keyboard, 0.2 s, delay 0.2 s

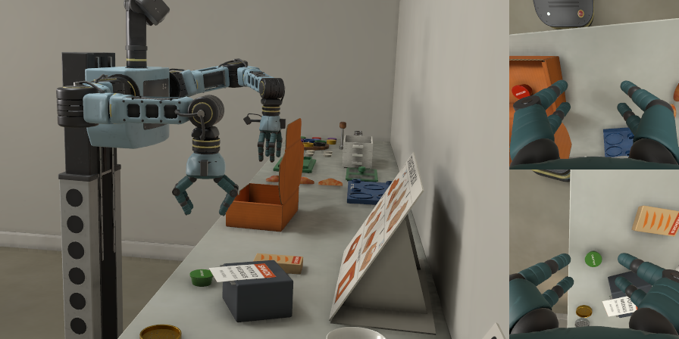R -98 356 1318, 0 100 1, 100 0 -2, 59, tips 19 -37 119, 19 38 119, -19 38 119, -19 -37 120. L 59 349 2022, 0 100 1, 26 -1 97, 72, tips 19 44 131, 19 -44 131, -19 -44 131, -19 44 131. Base. Camera 502, 0 19 98, 100 -2 0

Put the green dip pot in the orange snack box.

R> d1 f24 s2 e1 L> x1
